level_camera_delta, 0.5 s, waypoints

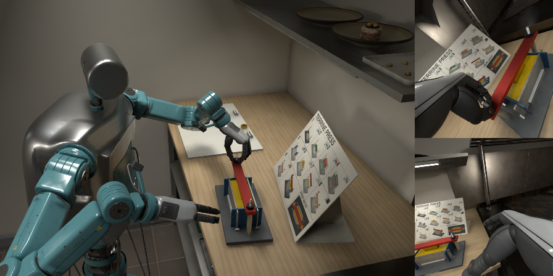R -37 623 732, 29 65 71, 93 0 -37, 96, tips 15 -12 123, 24 105 124, 6 106 125. L 103 743 1153, 1 100 0, -96 1 29, 16, tips 15 -30 124, 25 -61 126, 6 -60 125. Base. Camera 893, 0 50 87, 100 0 0

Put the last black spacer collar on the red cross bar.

R500500500t500500500i500500500m500500500 L500482502499500501507t500503500i500496500m500496500 B500500500
